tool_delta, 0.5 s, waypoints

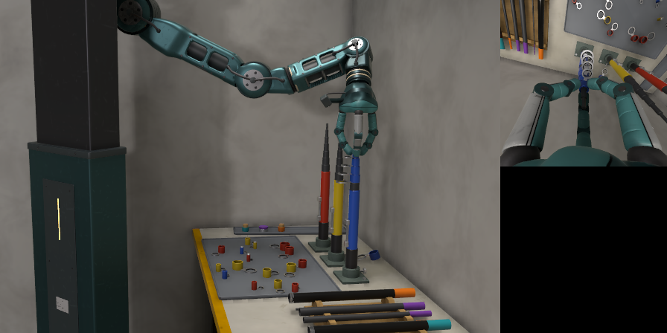R 260 221 1526, 0 100 0, 10 0 100, 14, tips 0 -14 152, 14 8 152, -13 7 152. Base. Camera 548, 0 17 99, 100 -1 0

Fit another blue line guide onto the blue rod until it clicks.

R500501486500500500509t500494500i503502500m496502500 B500500500
